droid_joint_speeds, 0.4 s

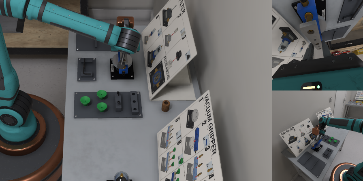R joints 16 -9 113 39 88 -109, 544 9 127, 3 65 -76, -100 5 1, 27. Camera 343 -1339 1370, 13 66 -74, 99 -12 7

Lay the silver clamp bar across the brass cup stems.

[0.00, 0.01, 0.04, 0.00, -0.03, -0.03, 1.00]
